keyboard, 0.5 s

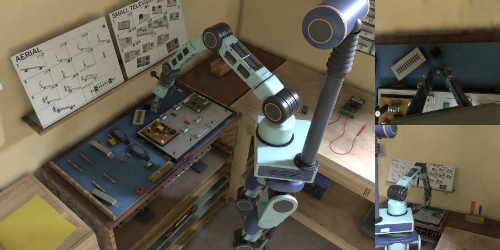R -147 1249 1502, -31 94 15, 44 0 90, 25. Base. Camera 1299, 1 68 74, 100 -1 0

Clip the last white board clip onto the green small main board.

> f12
